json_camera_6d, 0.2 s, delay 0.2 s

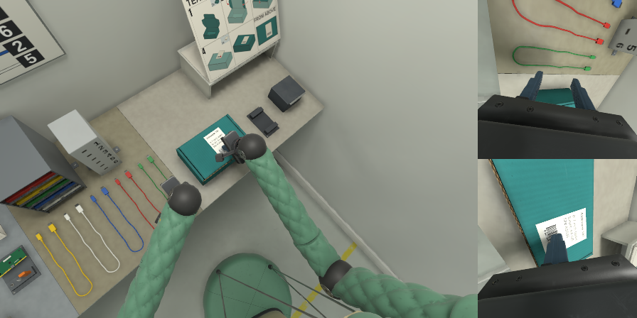R -51 -45 927, -44 -5 90, -53 -79 -30, 0. L -226 110 831, -40 0 92, -55 -80 -23, 56. Base. Camera 956, 14 -33 -93
{"right": {"position": [-0.051, -0.045, 0.927], "rotation": [-0.725, 0.609, -0.322, -0.530, -0.792, -0.303], "gripper": 0.000}, "left": {"position": [-0.226, 0.110, 0.831], "rotation": [-0.735, 0.598, -0.320, -0.550, -0.802, -0.235], "gripper": 0.056}, "base": [0.000, 0.000, 0.000]}

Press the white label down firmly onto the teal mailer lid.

{"right": {"position": [-0.051, -0.040, 0.936], "rotation": [-0.725, 0.609, -0.321, -0.531, -0.792, -0.302], "gripper": 0.000}, "left": {"position": [-0.227, 0.110, 0.831], "rotation": [-0.735, 0.598, -0.320, -0.550, -0.802, -0.234], "gripper": 0.056}, "base": [0.000, 0.000, 0.000]}
